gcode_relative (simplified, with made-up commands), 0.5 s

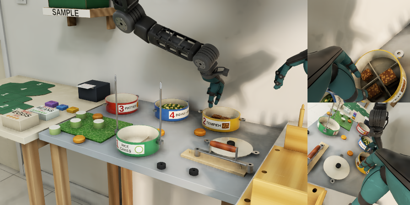R 299 -259 1001, 0 0 -100, 0 100 0, 96, tips 15 -12 123, 21 106 124, 4 106 125, -13 107 122. L 360 71 861, -5 9 -99, -98 -17 4, 18, tips 14 -24 125, 15 -70 125, 7 -44 74, -10 -40 66. Base. Camera -697 -626 1294, 68 66 -33, 70 -72 0

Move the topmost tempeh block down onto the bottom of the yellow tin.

T2 G91 G1 X7.4 Y-32.1 Z-7.5 A-10.3 B-6.5 C-2.2 S18.3
